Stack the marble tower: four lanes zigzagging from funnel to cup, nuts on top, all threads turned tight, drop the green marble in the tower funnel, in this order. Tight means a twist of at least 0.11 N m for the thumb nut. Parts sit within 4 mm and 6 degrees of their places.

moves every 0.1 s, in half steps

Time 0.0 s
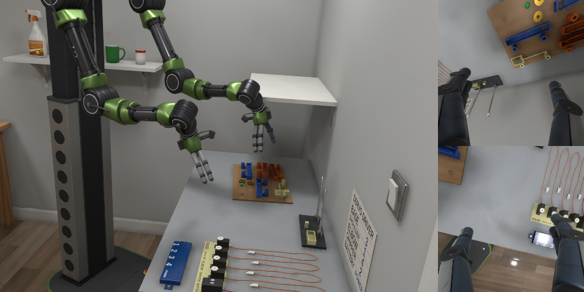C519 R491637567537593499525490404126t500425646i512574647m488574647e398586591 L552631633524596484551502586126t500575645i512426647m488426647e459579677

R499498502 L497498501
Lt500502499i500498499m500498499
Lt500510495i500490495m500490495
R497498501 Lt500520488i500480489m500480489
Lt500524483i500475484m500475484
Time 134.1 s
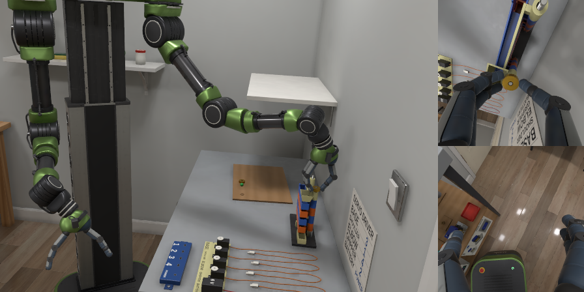C519 R403688504521587455410500456126t500412637i512587639m488587639e343620600 L588640556491600497597510522026t500522644i512480646m488478646e504591601

L497496505503358499500
L495498504503358499500
L495498504503358499500t500501501m500499500
L494496505503366499500t500502501i500499500
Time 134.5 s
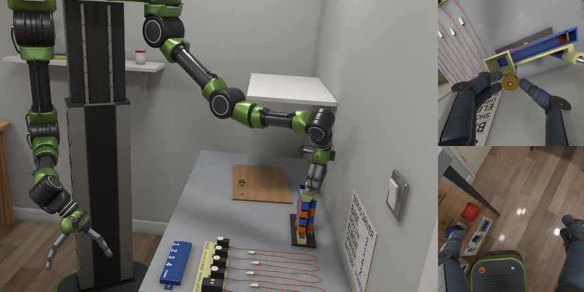C519 R403689504521587455410500456126t500412637i512587639m488587639e343620600 L588640556496600491546510589028t500522645i512478646m488478647e511579594

L494496505503408499500
L494494505503454499500
L495496504
hold
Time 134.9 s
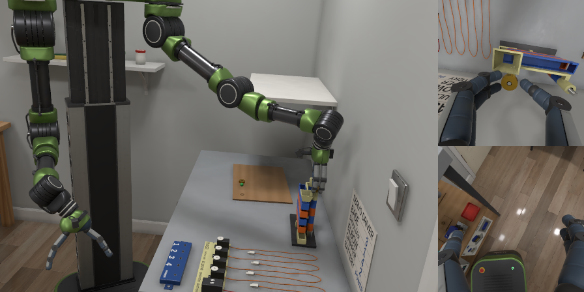C519 R403688504521587455410500456126t500412637i512587639m488587639e343620600 L587640556500600492507508599030t500524645i512477646m488477647e515570592

hold
L497496501499502502500t500496500i500503500m500504500
L497496501499504502500t500488500i500511500m500512500
L499496502498506499500i500511500
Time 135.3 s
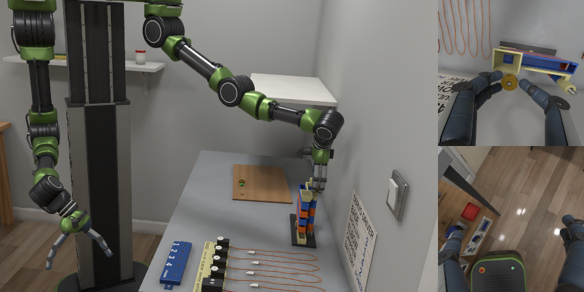C519 R403688504521587455410500456126t500412637i512587639m488587639e343620600 L588640556499600492507508599024t500520645i512480646m488480647e516569591

L496496502498512499500t500499499i500500499m500501499
L498498503498544499500t500496497i500501498m500503497
L499500502500580500500t500490494i500506496m500508495
L500498500500606500500
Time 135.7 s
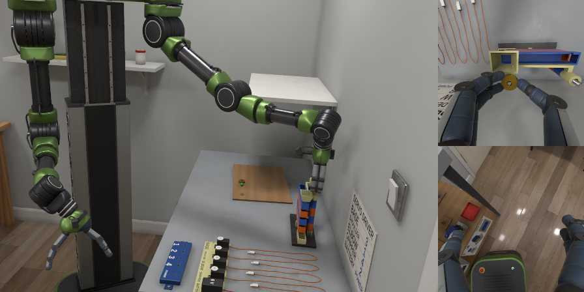C519 R403689504521587455410500456126t500412637i512587639m488587639e343620600 L588640556497600491530509595019t500517644i512482646m488481646e513576593

L500496500499616497500t500489496i500509498m500511497
L498494499499618497500t500488495i500510497m500512496
L498494499499618497500t500486495i500511497m500513496
L498496499499618497500t500484494i500512496m500514495
